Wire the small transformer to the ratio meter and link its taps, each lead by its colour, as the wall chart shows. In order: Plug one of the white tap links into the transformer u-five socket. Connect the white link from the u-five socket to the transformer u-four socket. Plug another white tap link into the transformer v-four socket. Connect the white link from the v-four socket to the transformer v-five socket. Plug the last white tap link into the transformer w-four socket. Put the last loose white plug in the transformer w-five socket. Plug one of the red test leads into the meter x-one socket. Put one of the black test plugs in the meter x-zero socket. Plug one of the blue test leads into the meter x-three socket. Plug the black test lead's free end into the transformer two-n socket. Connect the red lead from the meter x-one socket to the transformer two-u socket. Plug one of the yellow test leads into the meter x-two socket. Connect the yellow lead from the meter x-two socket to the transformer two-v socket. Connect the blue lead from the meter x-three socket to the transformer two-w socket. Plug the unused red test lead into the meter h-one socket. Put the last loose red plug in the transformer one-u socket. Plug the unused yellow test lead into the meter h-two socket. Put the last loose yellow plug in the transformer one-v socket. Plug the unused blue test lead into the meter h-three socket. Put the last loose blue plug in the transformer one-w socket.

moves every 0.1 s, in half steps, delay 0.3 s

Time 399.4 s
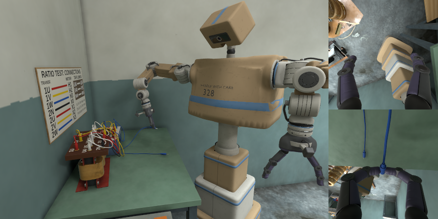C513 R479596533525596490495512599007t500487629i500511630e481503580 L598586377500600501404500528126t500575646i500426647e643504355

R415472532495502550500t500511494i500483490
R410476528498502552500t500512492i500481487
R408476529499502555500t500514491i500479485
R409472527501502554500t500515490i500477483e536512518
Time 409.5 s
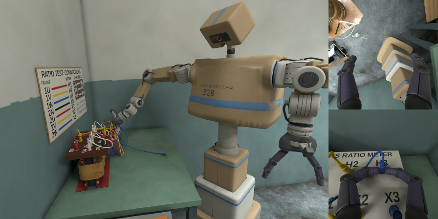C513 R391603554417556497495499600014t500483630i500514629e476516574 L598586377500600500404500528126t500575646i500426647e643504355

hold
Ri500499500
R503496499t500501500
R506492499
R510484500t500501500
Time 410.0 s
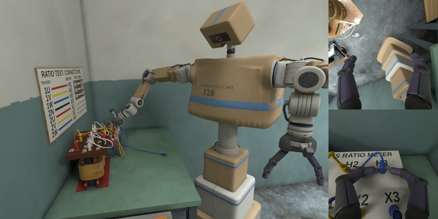C513 R391603554417556497495499600029t500476630i500521631e475516574 L598586377500600500404500528126t500575646i500426647e643504355

R516468499t500501500
R520450499t500501500
R520434502t500501500
R520422502t500501500
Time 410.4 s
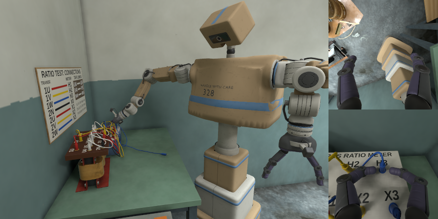C513 R393602554417556497495499600026t500477630i500520630e476515575 L598586377500600500404500528126t500575646i500426647e643504355

R527416499497498498500
R538414494492494494500e565470543
R558422494487492491500
R577432490482488488500
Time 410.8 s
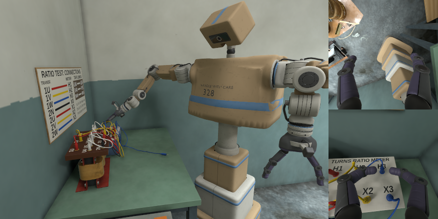C513 R398585554417556496495500600025t500478630i500520630e488507585 L598586377500600500404500528126t500575646i500426647e643504355

R595452482479486481500
R607466474478484475500
R609490468480482469500
R611508462483482464500
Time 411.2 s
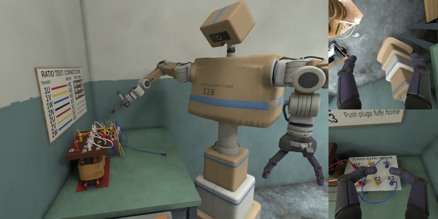C513 R413572551423562483488512599025t500479630i500520630e505498593 L598586377500600500404500528126t500575646i500426647e643503355

R607526457486484461500e524474497
R605540453486486457500e503484495
R599550451488486453500e480494494
R592556451490488454500
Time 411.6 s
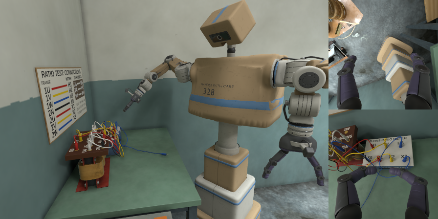C513 R436573543442575468481527595025t500479630i500520630e515491594 L598586377500600500404500528126t500575646i500426647e643503355

R584562451494490452500
R573560453495494451500
R564554457498498450500
R560550459502502448500
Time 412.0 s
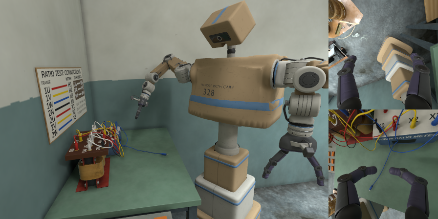C513 R454584534468585459484538591025t500479630i500520630e512491593 L598586377500600500404500528126t500575646i500426647e643504355

R553546461506506448500
R550542462509508448500
R550540459512510447500
R551540457515512450500
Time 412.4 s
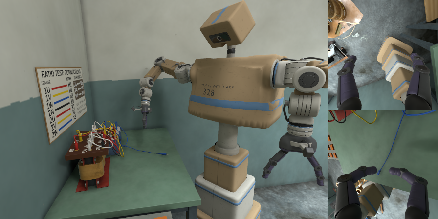C513 R468596525501591459498541591025t500479630i500520630e496495588 L598586377500600500404500528126t500575646i500426647e643504355

R551540457517510454500
R553540459519510455500
R550544462521512459500
R547546464519510465500
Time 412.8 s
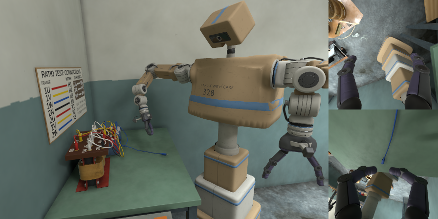C513 R479605516532588466519530594025t500479630i500520630e480506579 L598586377500600500404500528126t500575646i500426647e643504355

R538544473518508474500
R528536480514506483500
R517522490508504491500
R511510495503502495500
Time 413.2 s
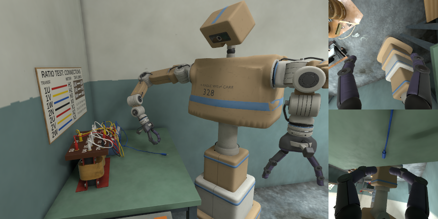C513 R489615508555580474532508594025t500479630i500520630e469520566 L598586377500600500404500528126t500575646i500426647e643504355

R506502499501500498500
R502500501
hold
hold
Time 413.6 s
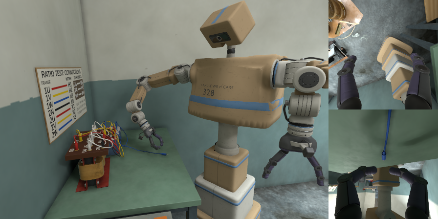C513 R493619506560577477535500594025t500479630i500520630e467527559 L598586377500600500404500528126t500575646i500426647e643504355

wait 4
R502498501
hold
hold
R506506499
R512516496
R521526495500498500500
R525534493
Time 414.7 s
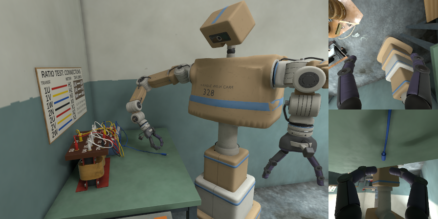C513 R493620506560577477535500594025t500479630i500520630e467527559 L598586377500600500404500528126t500575646i500426647e643504355

R522534496
R515530496500500500500
R508522498
R504514501500500500500
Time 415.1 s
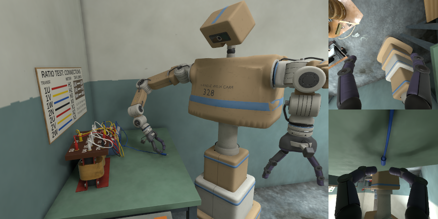C513 R497627505560577478534500594025t500479630i500520630e467531556 L598586377500600500404500528126t500575646i500426647e643504355

R504508501
hold
R502500501
hold
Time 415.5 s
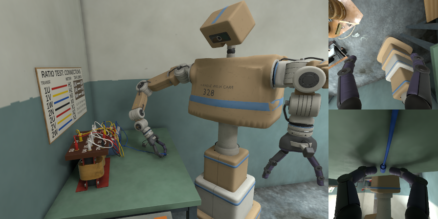C513 R498631505561576478534500594025t500479630i500520630e467535554 L598586377500600500404500528126t500575646i500426647e643504355

hold
Rt500504500i500495500
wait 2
Rt500503501i500496501
Ri500496501
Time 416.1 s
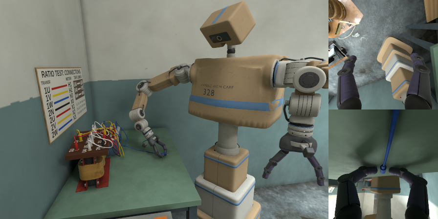C513 R498632505560577478534500594021t500481630i500518630e467535554 L598586377500600500404500528126t500575646i500426647e643504355

Rt500503501i500496501
Rt500503500i500495500
Rt500504500i500495500
Rt500502498i500495497
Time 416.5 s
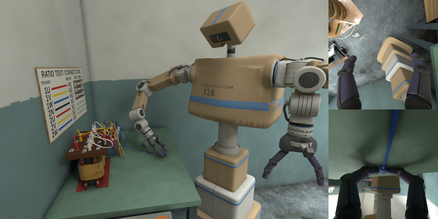C513 R498631504560577478534500594013t500484630i500513631e467535554 L598586377500600500404500528126t500575646i500426647e643504355

Rt500508495i500486491
Rt500514490i500478483
Ri500478484
Rt500514491
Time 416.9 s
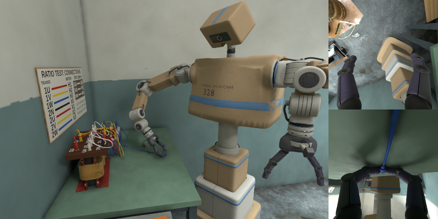C513 R498632505560577478534500594008t500486629i500511630e467535554 L598586377500600500404500528126t500575646i500426647e643504355

Rt500515490i500476482
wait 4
R502494501
R502488501
R500476500t500513491i500478484
R500464500t500510494i500483489
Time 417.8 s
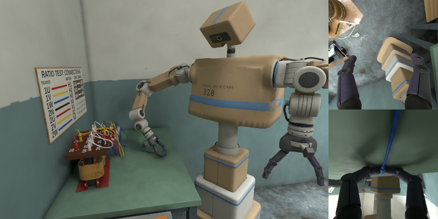C513 R498632505560577478534500594007t500487629i500511630e467535554 L598586377500600500404500528126t500575646i500426647e643504355

R494448498499500502500t500506496i500488493
R485430497497498505500t500505497i500489494
R471414497493498507500t500506496i500488493
R459402496490496510500t500508495i500486491
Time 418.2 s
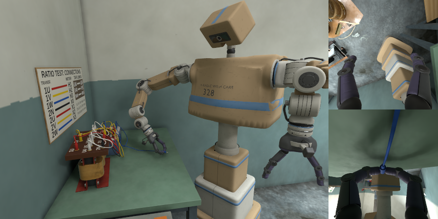C513 R498626505560577478534500594007t500487629i500511630e467532556 L598586377500600500404500528126t500575646i500426647e643504355

R452398492488496514500t500510494i500483489
R447394488485500514500t500512493i500481487
R446394487484502516500t500513491i500479484
R443392485480504518500t500515490i500477482
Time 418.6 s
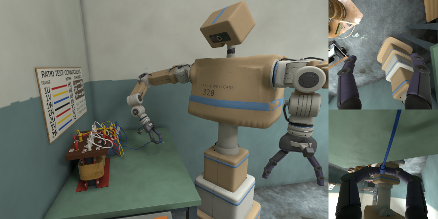C513 R490608503555580475532508594007t500486629i500510630e468522563 L598586377500600500404500528126t500575646i500426647e643504355

R442394482479506520500
R440396481478510521500t500517490i500475482
R437400479477512523500
R431406477477512523500e513494516
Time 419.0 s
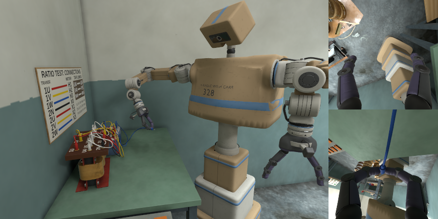C513 R478586500543583464532524592007t500487629i500510630e472512571 L598586377500600500404500528126t500575646i500426647e643504355

R426416473479514527500
R421428470481514531500t500516489i500474480
R421450463486514534500
R422472454491512538500
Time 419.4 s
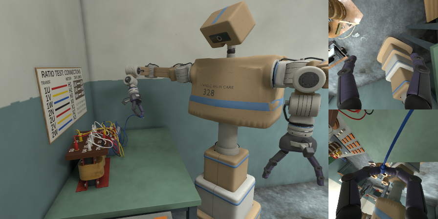C513 R463566495525581447533544583007t500487630i500511631e477507576 L598586377500600500404500528126t500575646i500426647e643504355

R428494446501508542500
R433512442510506546500
R440520446519506547500
R446516455525504549500
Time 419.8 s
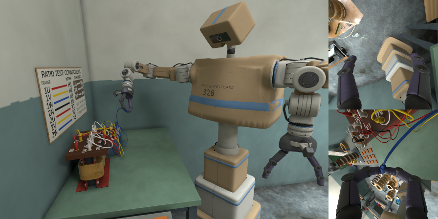C513 R445557487500580440528558577007t500487630i500511631e476507575 L598586377500600500404500528126t500575646i500426647e643504355

R452506467526502547500
R454496478529502546500e462500428
R458490491532500546500e468488434
R460482502532500546500e476474440
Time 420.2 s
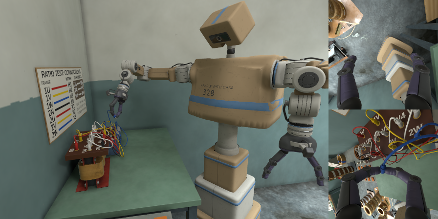C513 R431561476472583451511553584007t500487630i500511631e467510562 L598586377500600500404500528126t500575646i500426647e643504355

R464476509533500544500e483454447 Le500500500
R468470522534500543500e491430453
R470466530536500539500e499416456
R470464537536502537500e504416452
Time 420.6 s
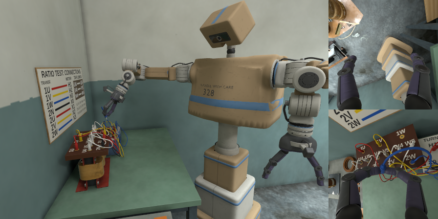C513 R421559475446578469496535594006t500487630i500510631e461508550 L598586377500600500404500528126t500575646i500426647e643504355

R465470537530504530500e507434458
R459478528523504523500e505456467
R451490518515504513500e501484481
R447498507508502506500e497504493
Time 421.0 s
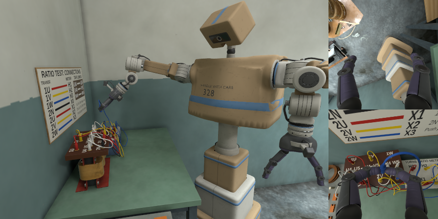C513 R414552481426566486490510599006t500487630i500510631e460493542 L598586377500600500404500528126t500575646i500426647e643503355

R444506500e496512499
R443510498e494518498
R449516497e492526497
R456524497e492530497
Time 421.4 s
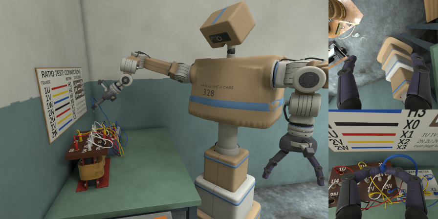C513 R402550484421560494492500600007t500487630i500511631e461488538 L598586377500600500404500528126t500575646i500426647e643503355

R462534498e491534496
R472544498e491540496
R480550501
R487552501
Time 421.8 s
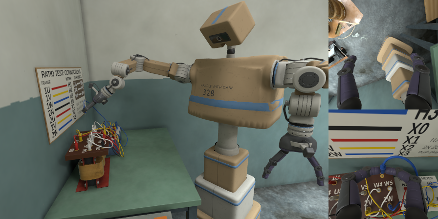C513 R391555483421561494492499600007t500487630i500511631e459493538 L598586377500600500404500528126t500575646i500426647e643503355

R493546500
R497544501
R497536501t500515490i500476482
R497530501t500511493i500480487
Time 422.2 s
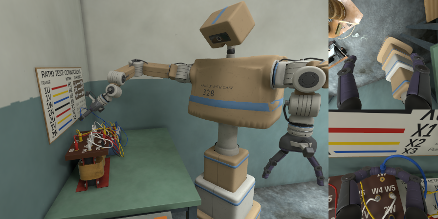C513 R387566483421560494492500600007t500487630i500511631e458499536 L598586377500600500404500528126t500575646i500426647e643503355

R500518500t500508495i500486491
R502508501t500507496i500487492
R503504502
Rt500507495
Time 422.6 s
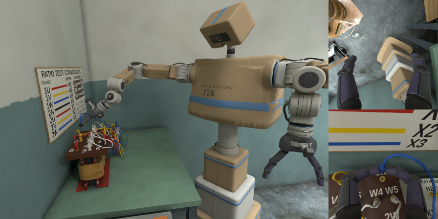C513 R385574483420560494492500600007t500487630i500510631e457503535 L598586377500600500404500528126t500575646i500426647e643503355

R503498499
hold
hold
hold
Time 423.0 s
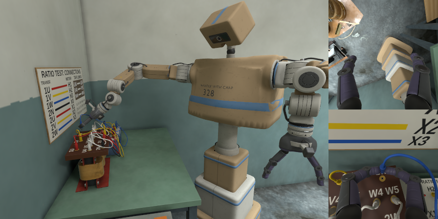C513 R385575483420560493492500600007t500487630i500510631e457504535 L598586377500600500404500528126t500575646i500426647e643503355

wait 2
R505500503
R508502503
R508504503
R508504503503500499500
R508504503
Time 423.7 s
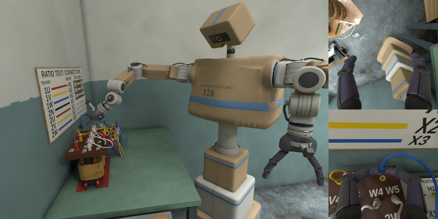C513 R386575483421560493492500600007t500487630i500510631e457504535 L598586377500600500404500528126t500575646i500426647e643503355

R509504501501500498500
R509504501
R506504502501500498500
R506506502
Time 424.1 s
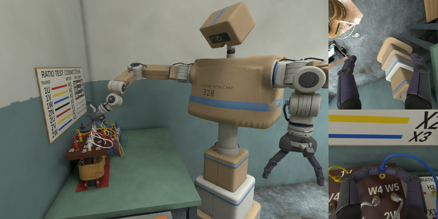C513 R387577483421561494492499600007t500487630i500510631e457505535 L598586377500600500404500528126t500575646i500426647e643503355

R504508501
R502508501
R502508501
R502508501
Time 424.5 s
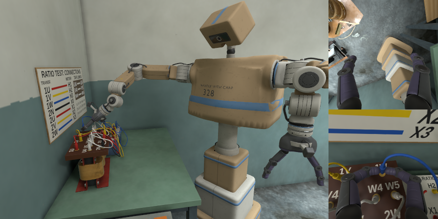C513 R388579484421562494492498600007t500487630i500510631e457505534 L598586377500600500404500528126t500575646i500426647e643503355

R502508501
R503510502t500509495i500485491
R503512502t500511494i500483489
R502514501t500513492i500480487
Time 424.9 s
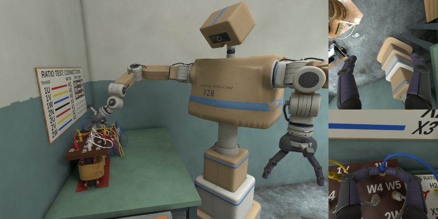C513 R388581484421562495492498600007t500487630i500510631e457506533 L598586377500600500404500528126t500575646i500426647e643503355

R502516501t500514491i500478485
R502518501t500516489i500476482
R502520501t500517488i500474480
R501498503500500500500
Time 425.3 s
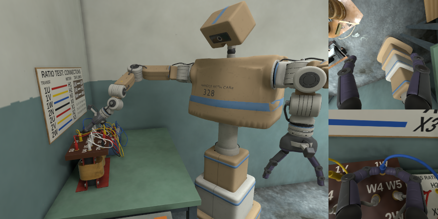C513 R388582483421562495492498600007t500487630i500510631e457507533 L598586377500600500404500528126t500575646i500426647e643503355

hold
Rt500518488i500473480
hold
hold
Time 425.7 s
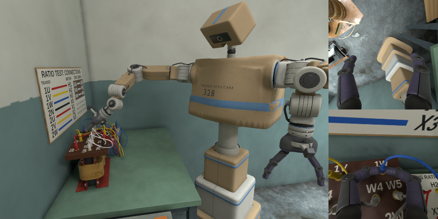C513 R388583483422563496492497600007t500487630i500510631e457507532 L598586377500600501404500528126t500575646i500426647e643503355

R500496500
Rt500519487i500472478
hold
hold
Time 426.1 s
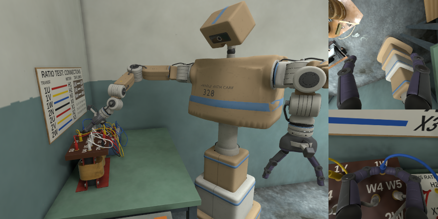C513 R388583484422563496492497600007t500487631i500510632e457507532 L598586377500600500404500528126t500575646i500426647e643503355

R499498502
R499502502
R501508503
R501512503
R499518502
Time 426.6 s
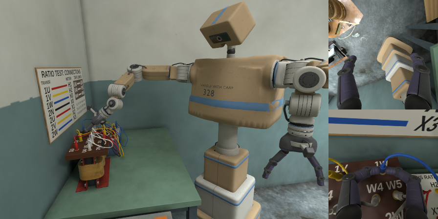C513 R388583483422563496492497600006t500487631i500511632e457507532 L598586377500600500404500528126t500575646i500426647e643503355

R499522502
R501524503
R501526503
R498500503500500500500
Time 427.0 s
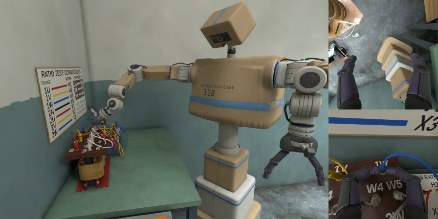C513 R388583483422562496492497600006t500488631i500511632e457508532 L599586377500600501404500528126t500575646i500426647e643503355

hold
hold
hold
hold
